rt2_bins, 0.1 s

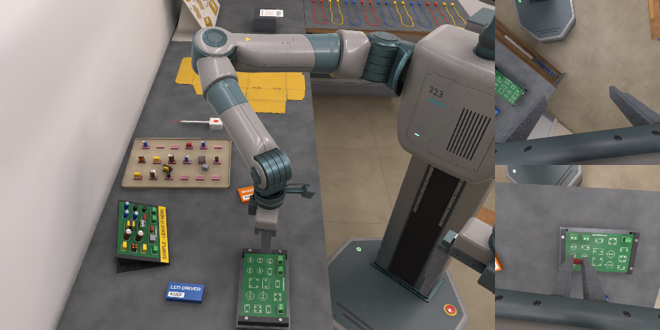R 534 -205 114, -1 0 -100, 82 57 -1, 17. L 559 227 362, 0 0 -100, 0 100 0, 128. Base. Camera 1044 204 992, -53 -50 -68, -69 73 1

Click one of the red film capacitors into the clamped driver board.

0 129 129 119 128 128 131 255 128 128 128 128 128 128 0 128 128 128
